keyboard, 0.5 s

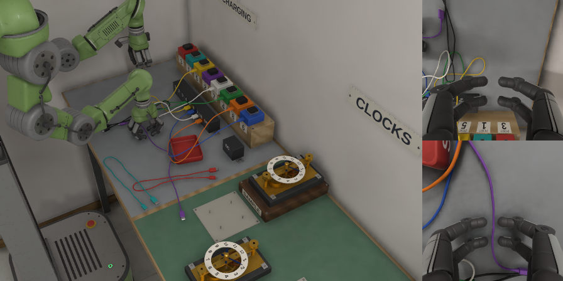R -250 1169 1305, 0 100 0, -87 0 -49, 15, tips 18 -16 130, 18 16 130, -18 16 130, -18 -16 130. L -288 1027 1566, 0 100 0, -49 0 87, 15, tips 18 16 131, 18 -16 131, -18 -16 130, -18 16 130. Base. Camera 1966, 0 68 74, 100 1 0

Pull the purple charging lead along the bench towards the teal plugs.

R> d1 f2 x12 thumb 0 6 0 index 0 -7 -1 middle 0 -6 0 ring 0 7 0
